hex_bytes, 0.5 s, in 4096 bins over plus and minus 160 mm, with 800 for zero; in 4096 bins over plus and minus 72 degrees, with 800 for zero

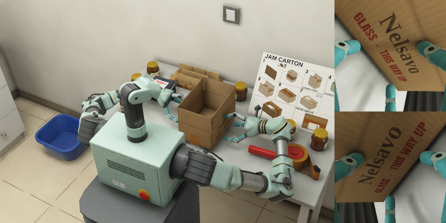R 190 1303 1380, -79 37 49, 31 93 -20, 93, tips 0 -52 147, 49 28 146, -49 28 147. L -8 1304 1504, 79 37 -49, 31 -93 -20, 93, tips 0 52 146, 48 -28 147, -49 -27 146. Base. Camera 1380, -5 65 75, 100 7 0

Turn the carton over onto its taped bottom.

7F88598157CA8007FB4E68007D27FA8008008008008008007FA7A18138387FF7FF4E48008227FB800800800800800800800800800
